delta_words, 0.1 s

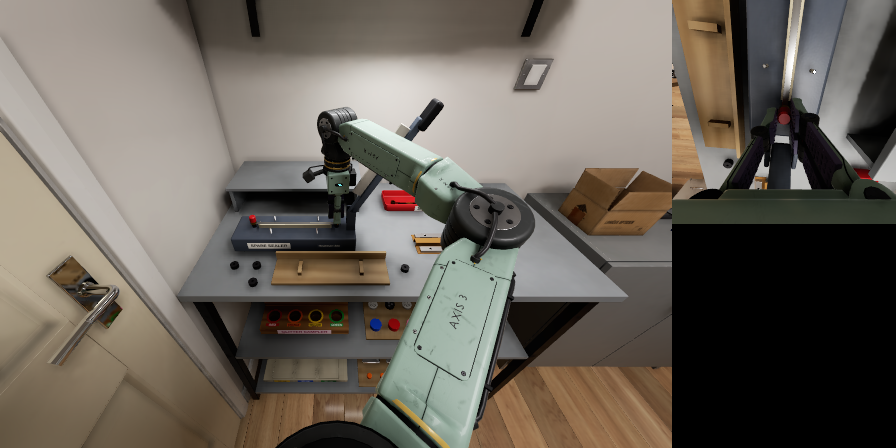R 2 413 559, -1 100 0, -10 0 100, 15. Base. Head 0 38. Camera 509, 0 62 78, 100 0 0

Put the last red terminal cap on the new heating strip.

R right 0 open 15 B500500500
